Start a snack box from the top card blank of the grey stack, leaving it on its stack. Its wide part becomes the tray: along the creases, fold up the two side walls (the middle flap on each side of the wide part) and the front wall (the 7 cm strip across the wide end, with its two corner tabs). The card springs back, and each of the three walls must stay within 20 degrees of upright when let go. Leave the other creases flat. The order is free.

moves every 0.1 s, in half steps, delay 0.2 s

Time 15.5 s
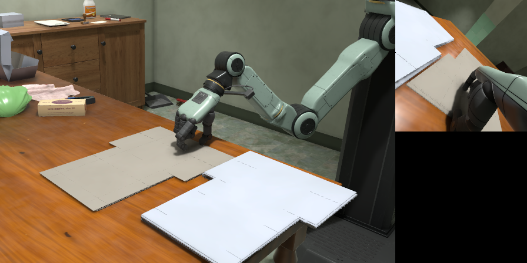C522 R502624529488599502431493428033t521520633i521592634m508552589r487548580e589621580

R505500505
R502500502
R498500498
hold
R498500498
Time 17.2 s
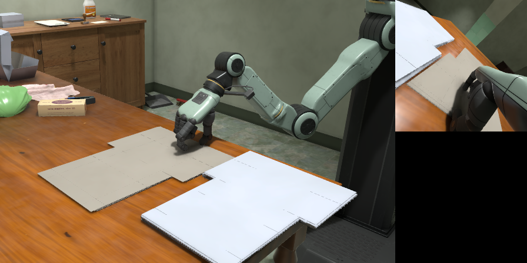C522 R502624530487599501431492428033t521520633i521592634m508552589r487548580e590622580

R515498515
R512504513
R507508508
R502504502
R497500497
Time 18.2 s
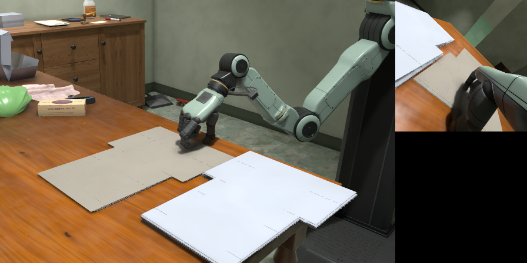C522 R504625532486599500431490428033t521520633i521592634m508552589r487548580e592624582

R498498498t499501500
R497498497
R497498497
R498496498
R500494498
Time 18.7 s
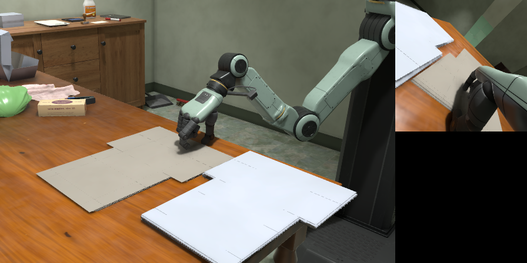C522 R503625531486599500431490428033t521520633i521592634m508552589r487548580e592624582

R498492498
R498490498
R498490500t500501499
R498490500
R498490498
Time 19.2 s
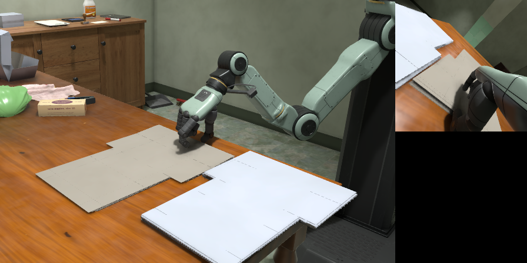C522 R503623531486599500431490428033t521520633i521592634m508552589r487548580e590623581

R498490498
hold
R500496500
hold
hold
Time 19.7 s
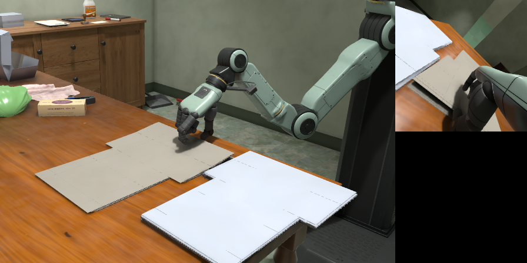C522 R503621530485599500431490428033t521521632i521592634m508552589r487548580e589621581

R502508500
R502514502
R502514502
R503510503t500499501
R505508505
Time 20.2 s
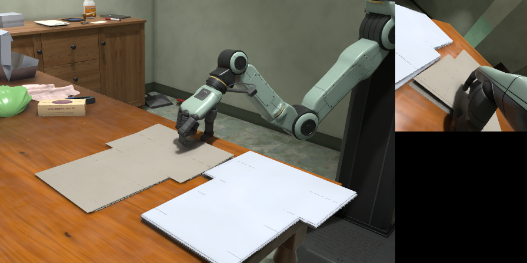C522 R503623531486599500431490428032t521521632i521592634m508552589r487548580e590622581

R505502505t499498503i499501502
R502492500505500497500t499495509i499504508
R497484493510500492500t499496508i499502507
R489482485i499503505
R484486478t499500501
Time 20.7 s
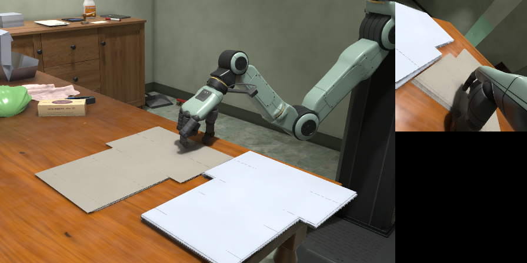C522 R504623531487599502431493428038t520517639i520596640m508552589r487548580e591623581

R486494481t500499500
R488500487t500499500
R493502494
hold
R500500500
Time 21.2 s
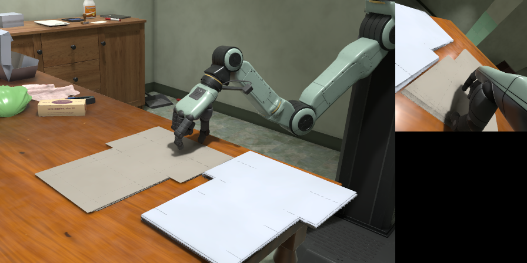C522 R500621527489599504431496428041t520515642i519597643m508552589r487548580e586617577

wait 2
R498506498
R498510498
R498510498
R498506500
R498502498
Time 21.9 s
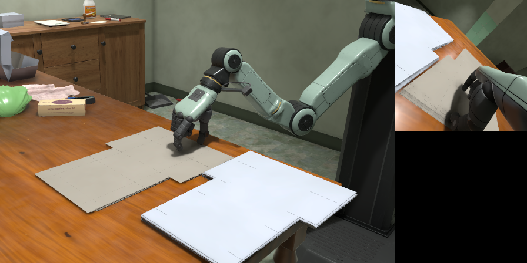C522 R500622527489599504431495428041t520515642i519597643m508552589r487548580e587617577

R497504495
R493504494502500498500
R493504492503500497500
R493502492506500493500
R495500493510500492500
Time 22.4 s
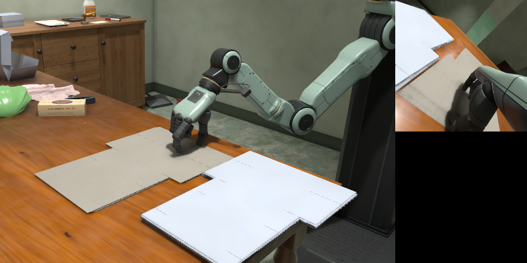C522 R499622526490599505431497428041t519514642i519597643m508552589r487548580e586616577

R495498493510500490500t500501500
R495498495513500488500i500501501
R495496495515500487500
R495496495515500485500
R493496492516500483500
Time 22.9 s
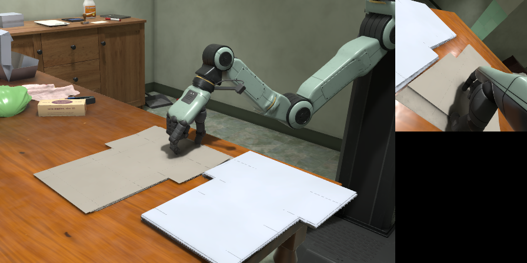C522 R498622525498599514431509428041t519514642i519597642m508552589r487548580e581609572

R491496492518500483500
R492496490522498484500
R494496489526494485500t500502500
R494496489525492487500i501502501
R494498489524490491500i501503501
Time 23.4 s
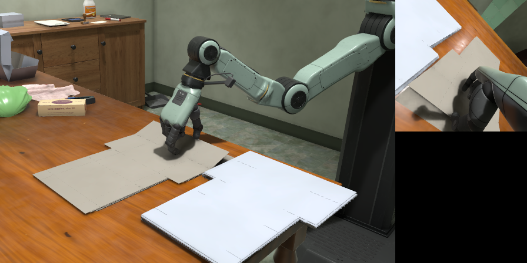C522 R497619523515593532436534431041t520514642i519596643m508552589r487548580e573588564

R496498489522488492500
R496500489520488494500
R496500491519490496500
R497502493513494499500t498501499i500504500
hold
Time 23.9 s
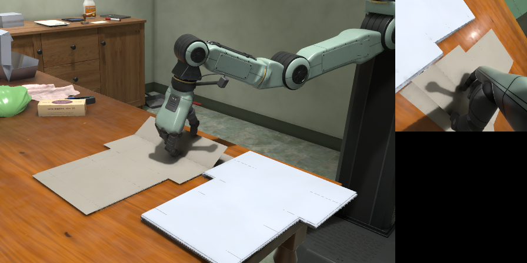C522 R496618522518583553446554436040t521515642i520596643m508552589r487548580e570566556

hold
R500504502493498505500
R501506504488500508500
R503506507488502508500
R505506507488500508500
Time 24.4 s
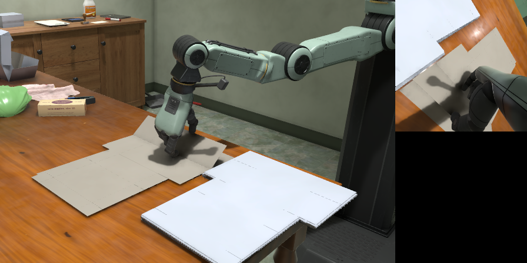C522 R496617521516583554446553435041t519515641i520598643m508552589r487548580e571573557

R504508509484500509500
R506510509479502510500
R508510512479502514500
R511506515478498516500
R512504519478496516500
